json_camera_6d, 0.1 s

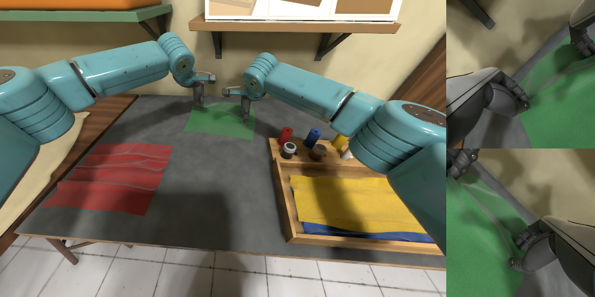R 84 -123 586, 0 69 72, 7 -72 69, 30, tips 15 25 124, 21 69 125, 4 69 126. L -89 -159 571, 0 69 73, -7 72 -69, 0, tips 16 -40 124, 21 -54 125, 4 -53 124. Base. Head 4 46. Camera 353, 0 -69 -72
{"right": {"position": [0.084, -0.123, 0.586], "rotation": [-0.997, -0.053, 0.052, 0.074, -0.718, 0.692], "gripper": 0.030, "thumb": [0.015, 0.025, 0.124], "index": [0.021, 0.069, 0.125], "middle": [0.004, 0.069, 0.126]}, "left": {"position": [-0.089, -0.159, 0.571], "rotation": [0.997, 0.056, -0.047, -0.073, 0.724, -0.686], "gripper": 0.000, "thumb": [0.016, -0.040, 0.124], "index": [0.021, -0.054, 0.125], "middle": [0.004, -0.053, 0.124]}, "base": [0.000, 0.000, 0.000], "head": [0.071, 0.804]}

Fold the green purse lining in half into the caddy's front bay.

{"right": {"position": [0.084, -0.121, 0.588], "rotation": [-0.997, -0.053, 0.052, 0.074, -0.718, 0.692], "gripper": 0.030, "thumb": [0.015, 0.025, 0.124], "index": [0.021, 0.069, 0.125], "middle": [0.004, 0.069, 0.126]}, "left": {"position": [-0.089, -0.159, 0.571], "rotation": [0.997, 0.055, -0.047, -0.073, 0.724, -0.686], "gripper": 0.000, "thumb": [0.017, -0.041, 0.124], "index": [0.021, -0.052, 0.124], "middle": [0.004, -0.052, 0.123]}, "base": [0.000, 0.000, 0.000], "head": [0.070, 0.804]}
